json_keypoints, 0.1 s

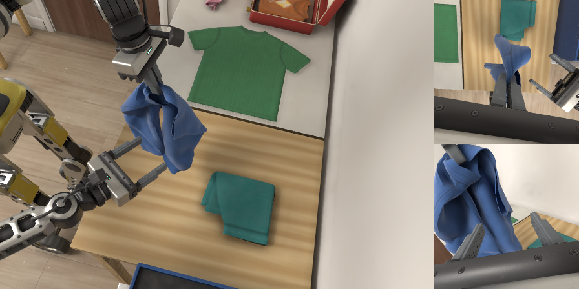R 544 -97 1123, 55 83 -8, 84 -55 0, 80. L 536 10 1238, 26 0 -97, -17 -98 -5, 4. Base. Camera 729 -440 1836, -5 50 -86, 97 23 8
{"right": {"points": [477.9, -197.1, 1133.1, 502.1, -69.8, 1123.2, 585.2, -124.6, 1123.1]}, "left": {"points": [504.7, 9.5, 1354.2, 534.1, -2.3, 1237.8, 538.2, 21.6, 1239.0]}, "base": [0.0, 0.0, 0.000]}

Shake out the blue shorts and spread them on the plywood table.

{"right": {"points": [480.5, -179.0, 1132.1, 518.2, -59.6, 1122.2, 579.4, -102.2, 1122.1]}, "left": {"points": [504.4, 9.5, 1354.7, 534.2, -0.2, 1238.5, 537.6, 19.5, 1239.4]}, "base": [0.2, 0.0, 0.000]}
